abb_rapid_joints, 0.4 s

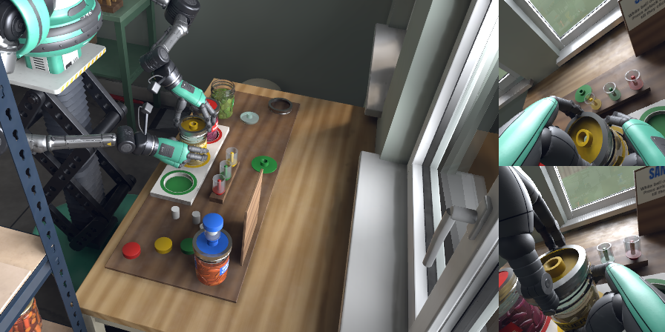R joints -10 24 -26 107 20 -21 63, 419 -35 63, 22 80 -56, 96 -26 0, 73, tips 15 3 124, 24 92 125, 6 91 125, -10 42 56, -22 42 51. L joints 63 20 -87 108 25 -96 95, 420 -31 151, 0 0 -100, -98 -18 0, 83, tips 15 1 126, 24 -97 126, 6 -97 126, -10 -43 56, -22 -42 51. Torso joints 354. Base. Camera 806 -1078 963, -14 74 -65, 97 25 7
T_ROB_R: MoveAbsJ [-10.1,24.3,-26.3,106.9,20.4,-21.4,62.6], vmax, fine, tool0;
T_ROB_R: g_MoveTo 73.1;
T_ROB_R: Set_thumb [14.6,3.4,124.4];
T_ROB_R: Set_index [23.9,91.7,125.5];
T_ROB_R: Set_middle [6.1,91.2,125.4];
T_ROB_R: Set_ring [-10.5,42.4,56.1];
T_ROB_R: Set_little [-22.0,41.6,51.0];
T_ROB_L: MoveAbsJ [63.1,19.6,-87.2,107.5,25.2,-95.6,95.1], vmax, fine, tool0;
T_ROB_L: g_MoveTo 83.0;
T_ROB_L: Set_thumb [14.9,0.9,125.6];
T_ROB_L: Set_index [24.0,-96.8,126.2];
T_ROB_L: Set_middle [6.5,-97.4,126.0];
T_ROB_L: Set_ring [-10.2,-42.7,56.2];
T_ROB_L: Set_little [-21.9,-41.6,50.8];
Set_torso [354.4];
Set_base [0.0,0.0,0.0];

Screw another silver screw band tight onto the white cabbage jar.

T_ROB_R: g_MoveTo 57.4;
T_ROB_R: Set_thumb [16.7,36.8,120.4];
T_ROB_R: Set_index [23.0,74.4,125.6];
T_ROB_R: Set_middle [6.1,74.9,123.5];
T_ROB_R: Set_ring [-10.5,43.4,56.0];
T_ROB_R: Set_little [-21.6,41.6,50.9];
T_ROB_L: MoveAbsJ [62.8,19.5,-87.4,107.3,24.9,-95.3,95.3], vmax, fine, tool0;
T_ROB_L: g_MoveTo 68.2;
T_ROB_L: Set_thumb [16.0,-30.2,125.6];
T_ROB_L: Set_index [22.7,-79.0,128.0];
T_ROB_L: Set_middle [6.3,-82.2,125.6];
T_ROB_L: Set_ring [-10.6,-42.2,56.0];
T_ROB_L: Set_little [-21.2,-40.8,51.5];
